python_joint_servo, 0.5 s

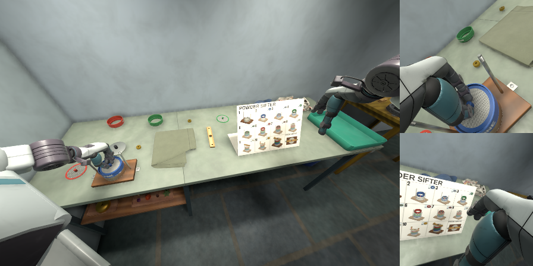R joints 86 49 -51 110 -128 90 -132, 751 -225 340, 0 0 -100, 100 0 0, 119, tips 21 -14 152, 30 130 154, 6 130 155. L joints 97 122 -112 131 35 -35 60, 322 606 95, -2 0 -100, -93 -36 1, 4, tips 22 -44 153, 30 -71 155, 6 -66 153. Torso joints 500. Base. Head 25 45. Camera 177 34 671, 65 30 -70, 42 -91 0
right.servo_j([1.502, 0.856, -0.899, 1.920, -2.233, 1.563, -2.308])
right.gripper.move(0.119)
right.move_thumb(0.021, -0.014, 0.152)
right.move_index(0.030, 0.130, 0.154)
right.move_middle(0.006, 0.130, 0.155)
left.servo_j([1.689, 2.121, -1.957, 2.293, 0.616, -0.612, 1.047])
left.gripper.move(0.004)
left.move_thumb(0.022, -0.044, 0.153)
left.move_index(0.030, -0.071, 0.155)
left.move_middle(0.006, -0.066, 0.153)
torso.move(0.500)
base.move(0.000, 0.000, 0.000)
head.move(0.429, 0.778)

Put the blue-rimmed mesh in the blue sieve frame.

right.servo_j([1.504, 0.856, -0.898, 1.921, -2.232, 1.564, -2.308])
left.servo_j([1.719, 2.106, -2.012, 2.277, 0.565, -0.605, 1.077])
left.gripper.move(0.000)
left.move_thumb(0.023, -0.052, 0.151)
left.move_index(0.029, -0.063, 0.153)
